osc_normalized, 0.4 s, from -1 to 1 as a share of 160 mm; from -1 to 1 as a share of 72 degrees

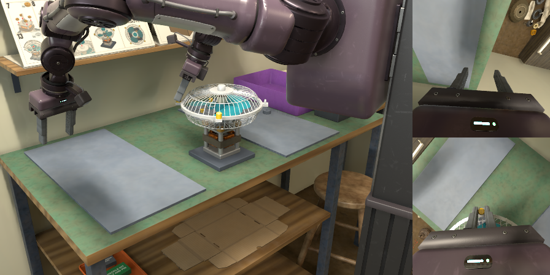R 541 -46 200, 37 22 -90, 51 -86 0, 15. L 608 337 198, 29 -2 -96, 9 100 0, 60. Base. Camera -218 866 589, 54 -74 -41, -81 -58 -1

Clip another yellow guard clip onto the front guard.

[0.005, 0.001, 0.060, 0.000, 0.000, 0.000, 1.00, 0.005, 0.001, -0.003, 0.000, 0.000, 0.000, -0.09, 0.000, 0.000, 0.000]
